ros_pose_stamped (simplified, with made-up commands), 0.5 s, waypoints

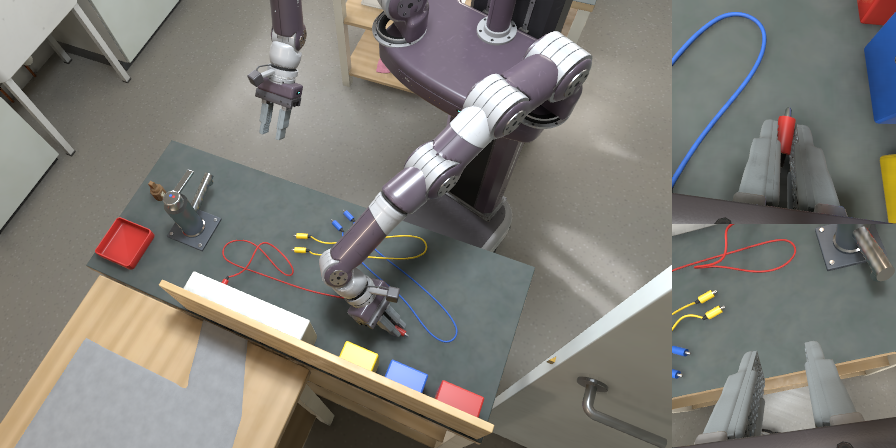R 434 -277 186, 62 17 -76, 25 -97 -1, 34. L 582 215 22, -8 63 -77, 99 14 1, 13. Base. Camera 828 396 1163, -28 -36 -89, -66 75 -9
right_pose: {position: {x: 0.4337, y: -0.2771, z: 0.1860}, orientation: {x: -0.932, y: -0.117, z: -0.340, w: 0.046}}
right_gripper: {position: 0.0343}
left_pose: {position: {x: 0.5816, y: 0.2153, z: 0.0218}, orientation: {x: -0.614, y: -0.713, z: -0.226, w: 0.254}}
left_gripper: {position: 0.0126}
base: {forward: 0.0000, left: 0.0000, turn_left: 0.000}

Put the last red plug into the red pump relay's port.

right_pose: {position: {x: 0.4332, y: -0.2773, z: 0.1860}, orientation: {x: -0.932, y: -0.117, z: -0.340, w: 0.046}}
left_pose: {position: {x: 0.5814, y: 0.2156, z: 0.0481}, orientation: {x: -0.615, y: -0.713, z: -0.222, w: 0.253}}
left_gripper: {position: 0.0000}
base: {forward: -0.0003, left: 0.0000, turn_left: 0.000}
